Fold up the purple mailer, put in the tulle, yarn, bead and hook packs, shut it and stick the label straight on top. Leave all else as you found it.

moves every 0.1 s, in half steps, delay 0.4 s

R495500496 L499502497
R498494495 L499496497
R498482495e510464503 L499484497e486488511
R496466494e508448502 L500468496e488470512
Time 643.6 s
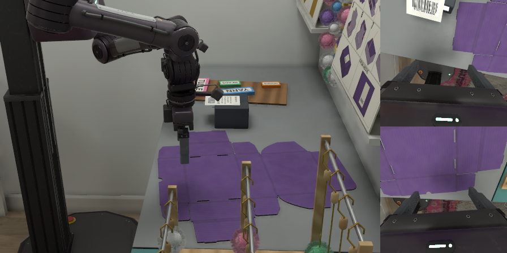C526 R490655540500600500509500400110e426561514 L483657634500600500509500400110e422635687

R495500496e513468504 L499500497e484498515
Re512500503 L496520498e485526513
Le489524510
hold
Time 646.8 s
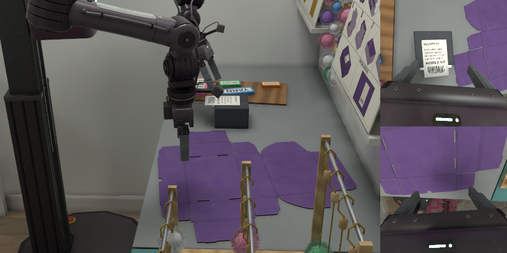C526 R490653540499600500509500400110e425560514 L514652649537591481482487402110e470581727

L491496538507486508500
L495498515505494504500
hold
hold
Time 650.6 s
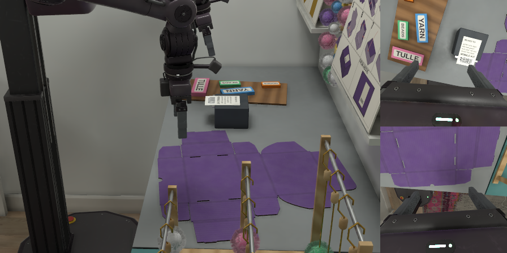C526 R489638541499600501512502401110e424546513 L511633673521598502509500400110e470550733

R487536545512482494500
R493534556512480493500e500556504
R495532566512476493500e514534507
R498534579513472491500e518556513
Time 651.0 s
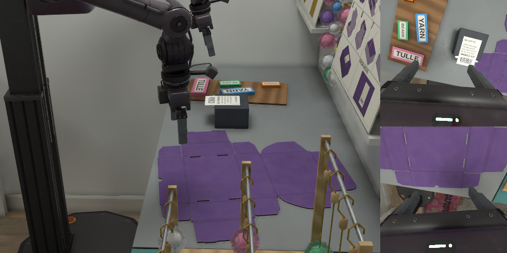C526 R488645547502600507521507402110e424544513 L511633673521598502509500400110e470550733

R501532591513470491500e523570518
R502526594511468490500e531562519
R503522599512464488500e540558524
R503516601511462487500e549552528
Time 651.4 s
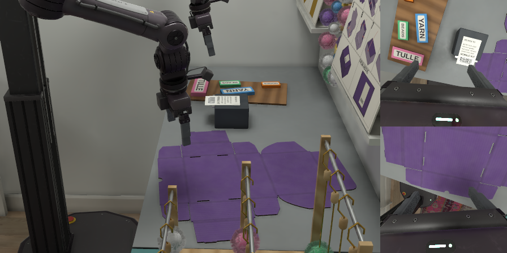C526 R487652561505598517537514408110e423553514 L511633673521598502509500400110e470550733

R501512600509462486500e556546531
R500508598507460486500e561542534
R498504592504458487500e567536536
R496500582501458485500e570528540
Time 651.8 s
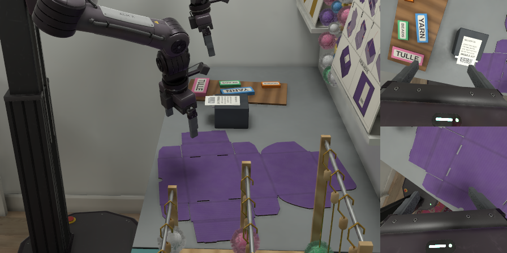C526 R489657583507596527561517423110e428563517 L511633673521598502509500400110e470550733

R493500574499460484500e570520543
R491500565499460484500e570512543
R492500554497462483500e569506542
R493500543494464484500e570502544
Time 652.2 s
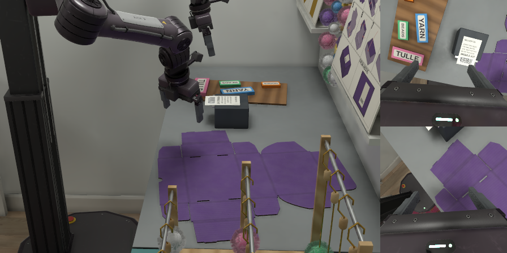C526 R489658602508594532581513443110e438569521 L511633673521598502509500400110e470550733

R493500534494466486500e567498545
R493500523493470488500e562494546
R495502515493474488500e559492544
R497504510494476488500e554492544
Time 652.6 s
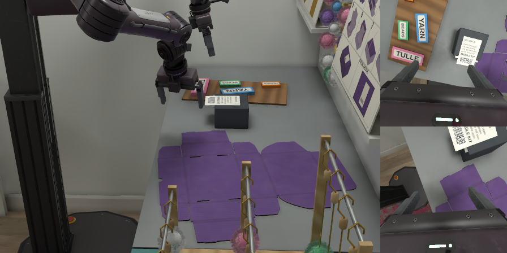C526 R488657619510594533596499474110e448569526 L511633673521598502509500400110e470550732

R497504505494480490500e551492542
R500502500495486493500
R499502497495488496500e540496537
R499504497497492496500
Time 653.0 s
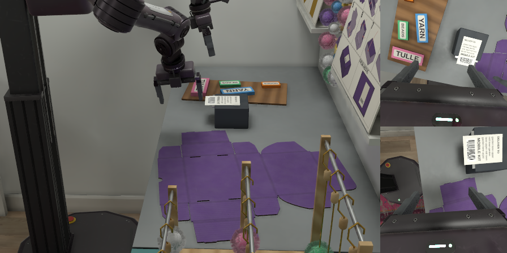C526 R487657624513595530599488496110e457565531 L511633673521598502509500400110e470550732

hold
hold
hold
hold
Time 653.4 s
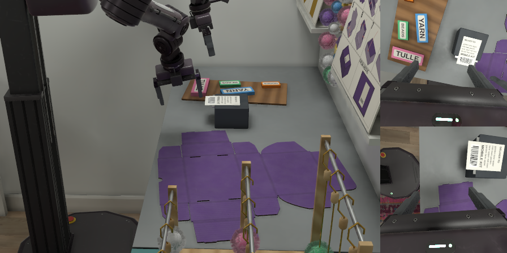C526 R487657625514595528598483508110e461562533 L511633673521598502509500400110e470550732

hold
R496504494
R497506492
hold
R498504495
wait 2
B500498500
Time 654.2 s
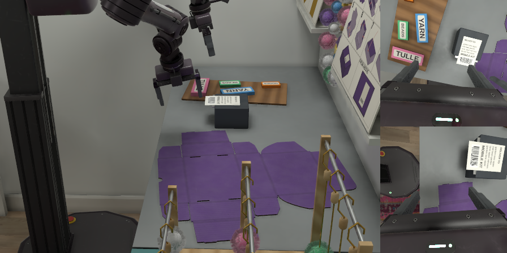C526 R487657625515595527598482508110e461562533 L511633673521598502509500400110e470550732

B498493500
B496484500
L497500492 B495474500
B493466500
B491458499
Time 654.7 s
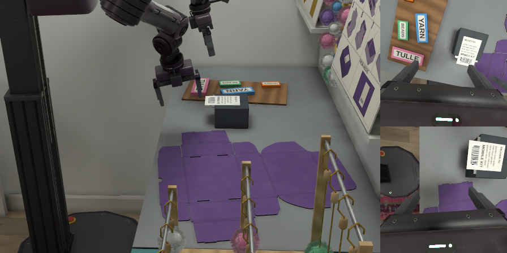C526 R487657625515595527598483508110e461562533 L511633673521598502509500400110e470550732

R498504495500498500500 B490452499
B490447500
B489443500
B488440499
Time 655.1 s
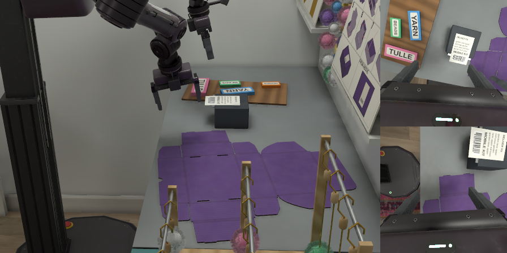C526 R486657614515595527598482508110e459562522 L509633663521598502509500400110e469550721

B488435502
B489432503
B486435498
B487442498
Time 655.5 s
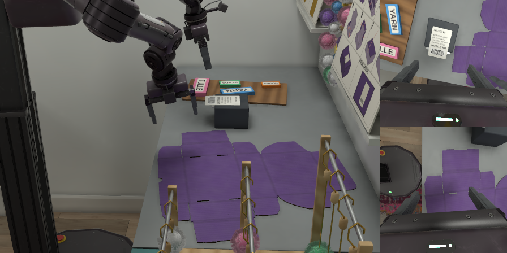C526 R483657594515595527598482509110e456562499 L507633642521598502508500400110e467550699

B489449499
B490454499
B491459499
B492465499
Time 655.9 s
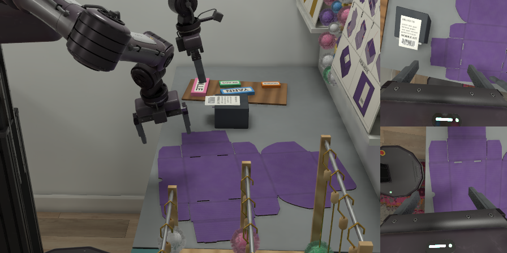C526 R478657560515595528598482509110e456563473 L502632608522598503508501400110e461550674

B494472500
B496480500
B498489500
hold
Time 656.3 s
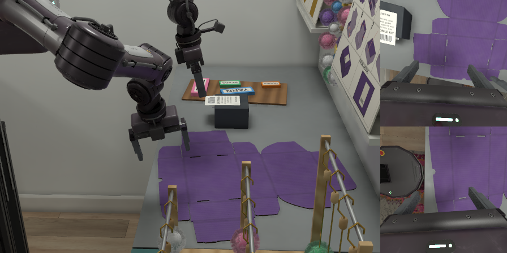C526 R478658540514595527598483509110e454564452 L502633588520598502508500400110e458550652

hold
hold
hold
L496500494500500500500
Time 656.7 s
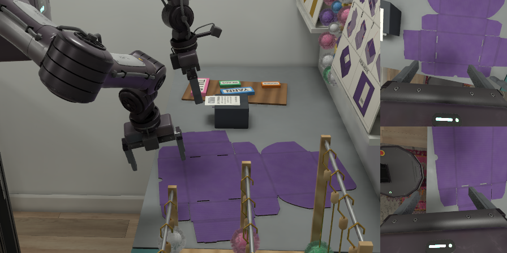C526 R476658529514595528598483509110e453564443 L500633578521598502508501400110e457550643

hold
hold
L498502504
hold
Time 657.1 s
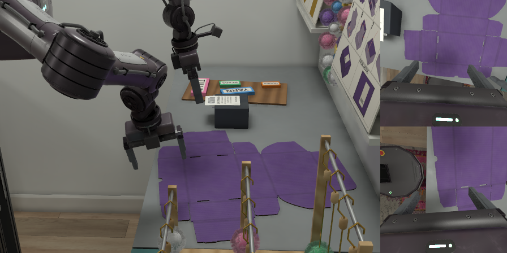C526 R476657531514595527598483509110e453563442 L500633579521598502508500400110e457550643

hold
R480522508501500489460 L511538496e508506484
R464542514502500481460 L524576492e512520475
R457550515502500477460 L528592489e513532468
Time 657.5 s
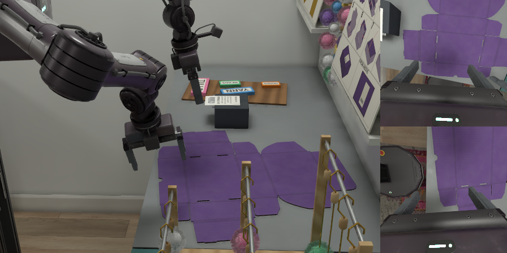C526 R476657530514595527598483509110e453563442 L500633578521598502508500400110e457550643

R458548518502500477500 L528590489
R456546519502500477500 L528590489
R456546517502500477500 L528590489
R456548517502500477500 L528590491
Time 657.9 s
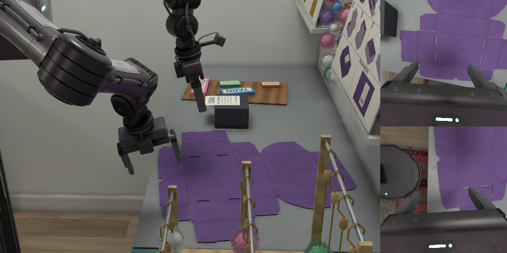C526 R472662531521594528597476509110e451567442 L503641577520598502508500400110e459553640

R460544514504500478460 L529588490
R474528508502500486464 L529590490e504538442
L525586490
L516560494
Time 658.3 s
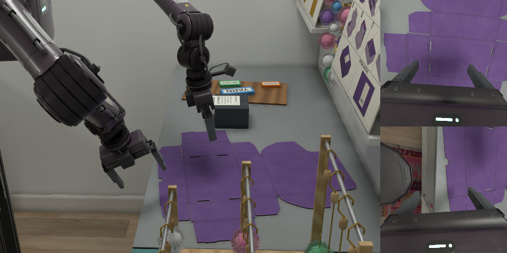C526 R465671535535589529592462508108e448575444 L509658575520598502508500400110e460563631

L503536499
L497520501
L497516501
L498514499
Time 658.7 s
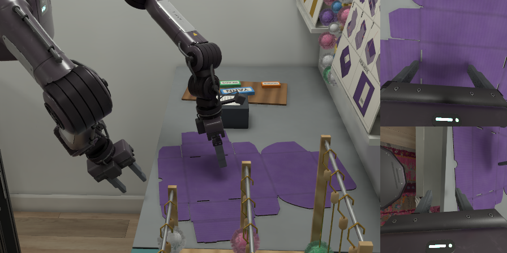C526 R458678537546584530586450508050e450581449 L516680572520598502508500400110e461572619

L496512500
L485512499
L470512499
L459514498
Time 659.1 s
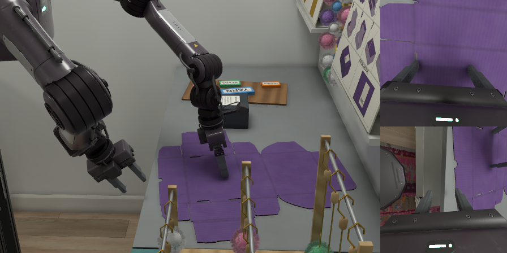C526 R458678537546584530586450508050e450581449 L516686572521598502508500400110e460576616

L456514499
L452514499
L453514500e496502513
L456514499e497498510
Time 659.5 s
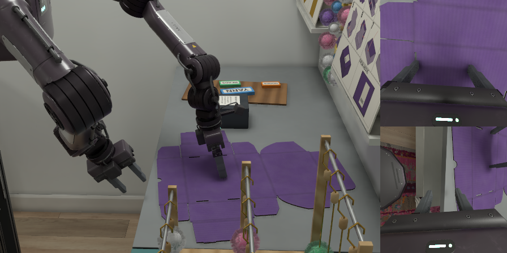C526 R458678537546584530586450508050e450581450 L515686572522598502508500400110e459576618

L454514498
L454514498
L456514499
L469514501
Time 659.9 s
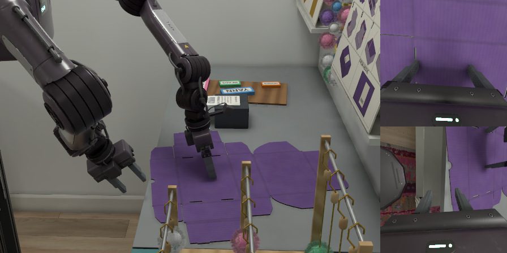C526 R458678537546584530586450508050e450581449 L507686571522597502508500400110e458576622

hold
hold
hold
hold
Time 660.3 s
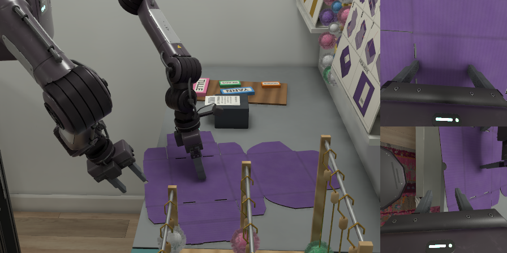C526 R458678537546584530586450508050e450581450 L500686570522597502508500400110e457576625

hold
R497500505
hold
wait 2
L479512501
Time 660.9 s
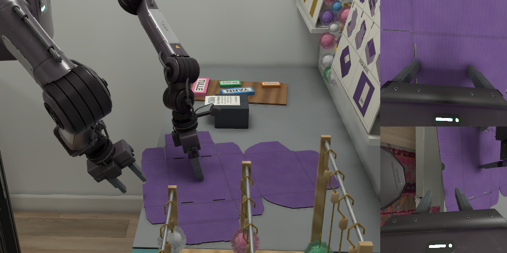C526 R458678537546584530586450508050e450581450 L499686570522598502508500400110e457576625

L471512501
L466514501
L469514501
L475514501
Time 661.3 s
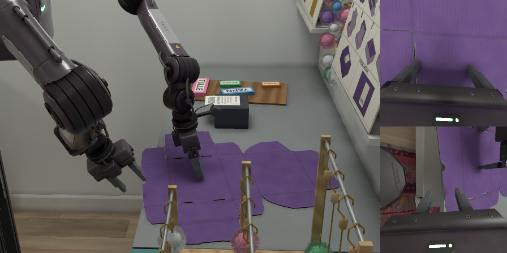C526 R458678538546584530586450508050e450581450 L499686570522598502508500400110e457576625

R499502502
hold
hold
R514524494500496500500e479508483 L492516503
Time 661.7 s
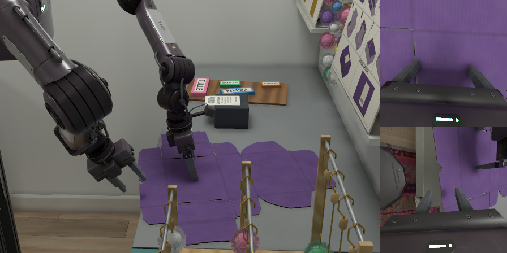C526 R458677538546584530586450508050e450581450 L496686570522598502508500400110e456577627

R529544485501492498500e475512483 L495518502
R530544488
R529532499
R521512503
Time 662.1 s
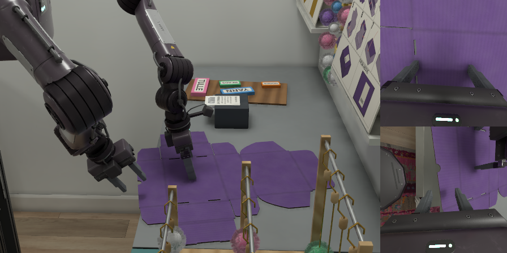C526 R458678538546584530586450508050e450582450 L494686570522598502508500400110e456577627

R514492502
R508478502499500502500
R506472501498500504500
R510466503499500506500
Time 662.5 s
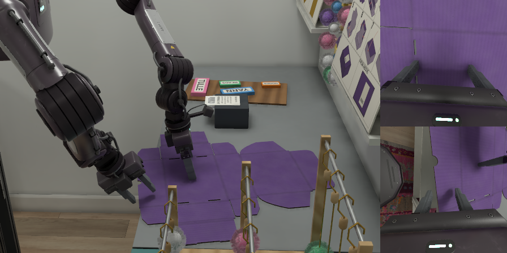C526 R465686536545583532586449511050e447584449 L494686570521598502508500400110e456577627

R516464503498500508500
R528460507499502511500
R536460508499502511484
R542466509499500511500
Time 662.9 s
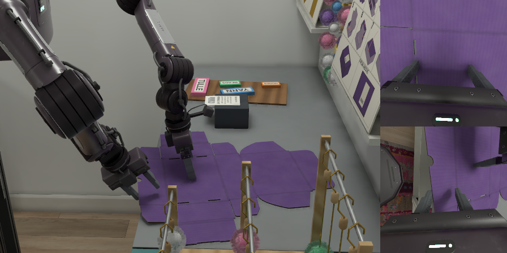C526 R467682536544584532587451511051e447582447 L494686570521598502508500400110e456577627

R544476510499500511500
R551486509498502508500e527484517
R558492508499502506500
R560500509
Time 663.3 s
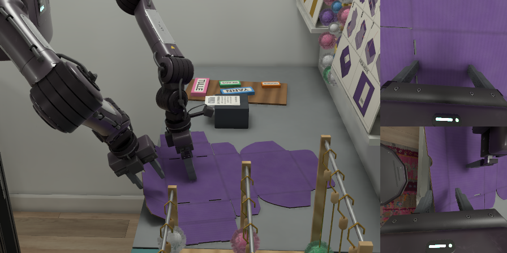C526 R471674536536588530590459512051e448577444 L495686570521598502509500400110e456577627

R556508507
R549516508
R537516502
R504488482
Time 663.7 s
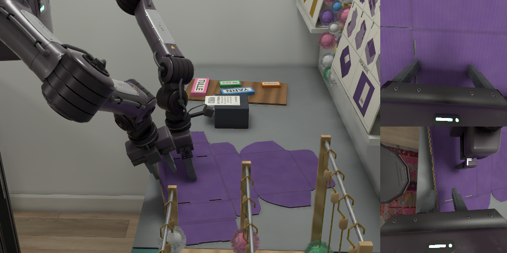C526 R480670538529591530593466512036e452574447 L495686570521598502509500400110e456577627

R473460460
R445458443
R431472436501502498465
R430492442504512502500
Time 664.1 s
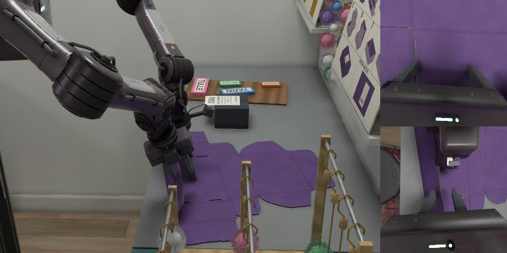C526 R490672539529591530593467512035e455575451 L495686570521598502509500400110e456577627

R441506452506522505500e450480456
R459518465509530509500e464486469
R470524475511534510500
R476524480512534508500
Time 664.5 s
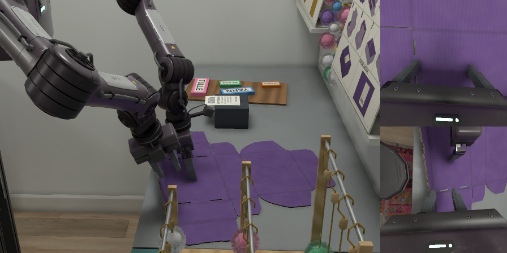C526 R480663528530591530593465511035e446569438 L495686570521598502509500400110e456577627

R476524480512534508500
R476524480511536510500
R478524481512536508500
R484530481512534508500
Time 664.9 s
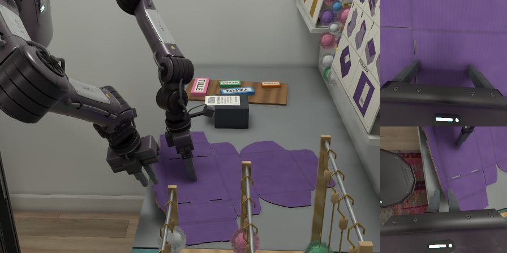C526 R470666519531590529595471489009e436567431 L495686570521598502509500400110e456577627

R494538484512532508500
R522550495506520505500
R545556504
R535538506500502500500
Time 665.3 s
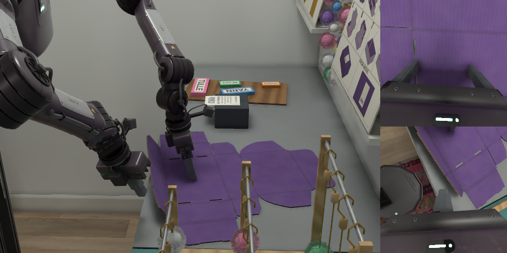C526 R466671514534590529590479461000e431568429 L495686570521598502509500400110e456577627

hold
hold
hold
R527488495503504504500e511482496
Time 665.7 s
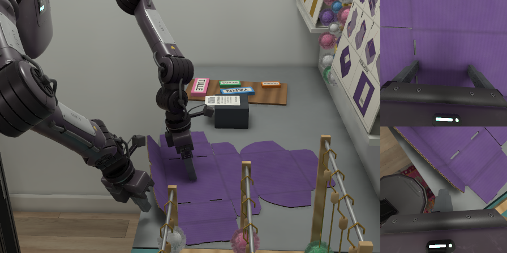C526 R470681513534590528583485447000e433573432 L495686570521598502509500400110e456577627

R553474492506510505500
R558468504509522509500
R552468521511532510500
R544470539513534511500
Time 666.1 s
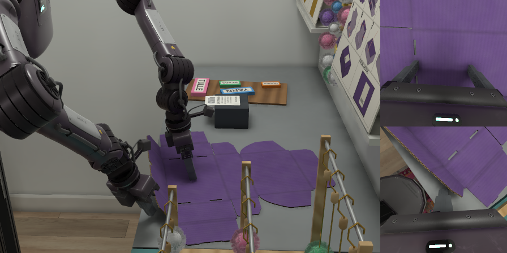C526 R471682513535589528583485446000e434574433 L495686570521598502509500400110e456577627

R533474551513534511500
R517482561512536512500
R504490566514536511500
R487502565514534511500e520526532
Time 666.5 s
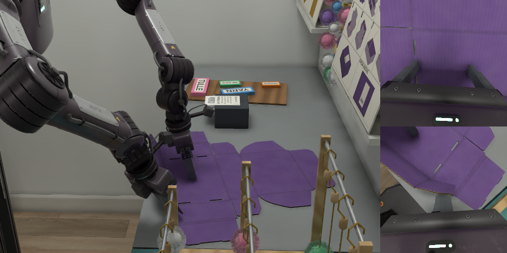C526 R483676513534590529574494433000e437572433 L495686570521598502509500400110e456577627

R474512559513534511500e516528532
R469518547511530510500
R467514531509526509500
R480476504506514505500
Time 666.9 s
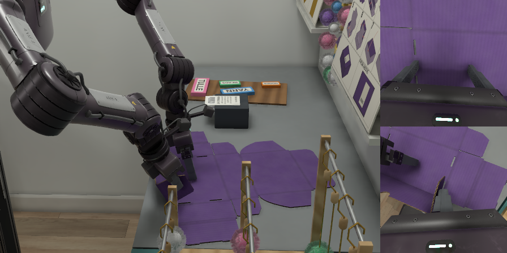C526 R487672526534590529554507416000e442577439 L495686570521598502509500400110e456577627

R499438479502504501540
R526436464497502501540
R550456464496504505540
R574488471492506507540e531484515
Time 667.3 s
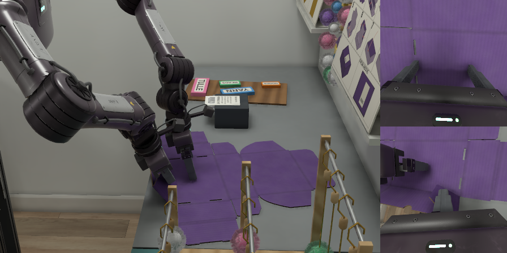C526 R481674536534590529532518407000e443583445 L495686570521598502509500400110e456577627

R590518474491508509534e542494533
R595528477491510509500e543502540
R594530476489510508500e542506547
R594530476489510508500e543506554
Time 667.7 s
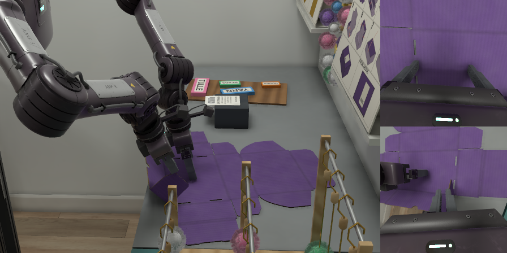C526 R484662530533590528529518406009e443577440 L495686570521598502509500400110e456577627

R593530478492508507500e543504558
R582540482493506505500e538506560
R570552483494506504500
R559560488
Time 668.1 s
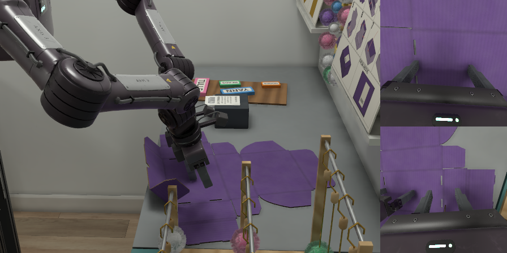C526 R507666523528594519520513403050e451577448 L495686570521598502509500400110e456577627

R546562493
R522542495
R505516498
hold
